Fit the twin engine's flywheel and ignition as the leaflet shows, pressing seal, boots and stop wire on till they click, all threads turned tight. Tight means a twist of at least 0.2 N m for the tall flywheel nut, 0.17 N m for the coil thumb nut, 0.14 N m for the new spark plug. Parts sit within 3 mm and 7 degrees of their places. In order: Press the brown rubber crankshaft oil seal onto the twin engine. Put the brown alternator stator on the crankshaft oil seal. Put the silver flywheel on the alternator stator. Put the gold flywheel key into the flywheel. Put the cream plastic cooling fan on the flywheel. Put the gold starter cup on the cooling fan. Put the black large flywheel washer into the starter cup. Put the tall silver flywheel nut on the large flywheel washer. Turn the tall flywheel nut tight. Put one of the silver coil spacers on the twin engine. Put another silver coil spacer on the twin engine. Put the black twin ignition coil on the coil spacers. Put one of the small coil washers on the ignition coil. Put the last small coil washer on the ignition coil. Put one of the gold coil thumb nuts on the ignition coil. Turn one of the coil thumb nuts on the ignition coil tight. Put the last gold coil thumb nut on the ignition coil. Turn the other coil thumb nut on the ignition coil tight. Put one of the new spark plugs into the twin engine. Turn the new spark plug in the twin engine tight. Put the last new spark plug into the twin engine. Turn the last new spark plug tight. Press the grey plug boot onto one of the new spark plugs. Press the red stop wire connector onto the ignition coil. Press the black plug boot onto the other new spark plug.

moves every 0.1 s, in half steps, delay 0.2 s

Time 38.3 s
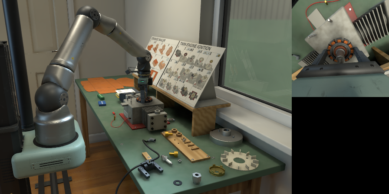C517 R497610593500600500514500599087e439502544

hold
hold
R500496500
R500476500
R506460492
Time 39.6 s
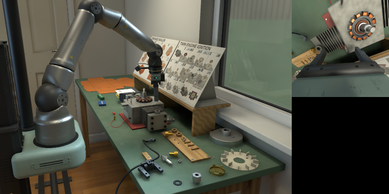C517 R515600572504600501499499600095e445495531

R572488410500482494500
R572488410500482494500
R574490410500482494500e534504470
R572490410500482494500
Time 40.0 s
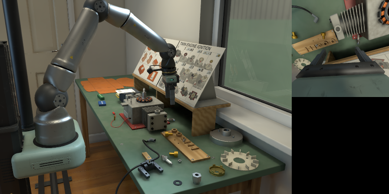C517 R531598552507600502485499599095e453494523

R570490412500482494500
R574490412502484494500
R574496422502484494500
R576506440500482494500
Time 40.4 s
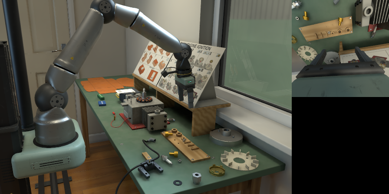C517 R547595533511599504471500596095e462495515

R582520470500482494500
R588538500502482496500
R592550522502482496500
R594556534502482494500
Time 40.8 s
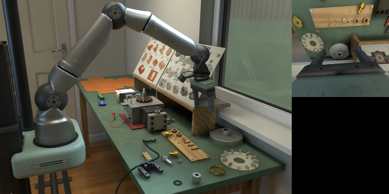C517 R564597520514599506459500591095e474502509

R588558538504484494500
R576560534504486494500
R546556522502492496500
R518548510
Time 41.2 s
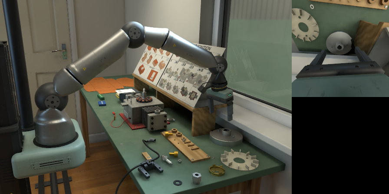C517 R584608526516598510447500585095e490521510

R504526504500500498500
hold
hold
hold
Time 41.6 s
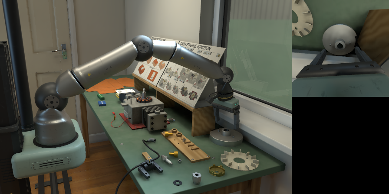C517 R591618529517598512443500582095e496531510

R500500500500500500460
R500500500500500500460
R500500500500500500473
hold
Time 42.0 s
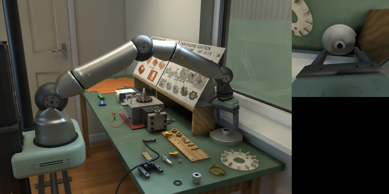C517 R591618529517598512443500582074e496530510

R500506500
R500528500
R500546498500498500500
R500548498
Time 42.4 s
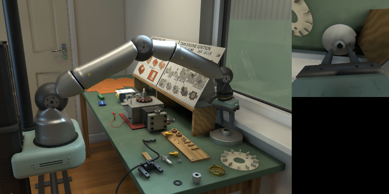C517 R591618529517598512443500582047e496531510

R500536500
R500522502
hold
hold
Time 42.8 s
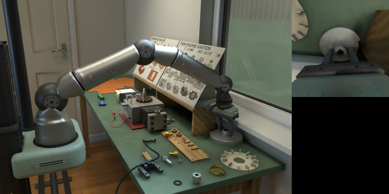C517 R591628529517598512443500582047e498535510

R500498500500500500481
hold
hold
hold
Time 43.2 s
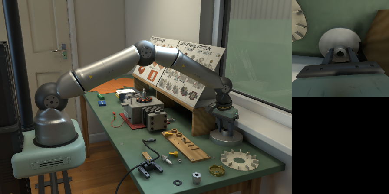C517 R591629529517598512443500582041e498535510

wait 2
R482486490e488474502
R466474478e476448498
R452462468e466430490
R446454464
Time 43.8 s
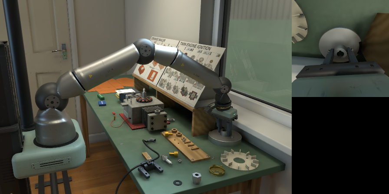C517 R588628527516598512443500582041e497534510

R440452466500494500500
R438446470500488500500
R428434474500480500500
R420420476500472500500
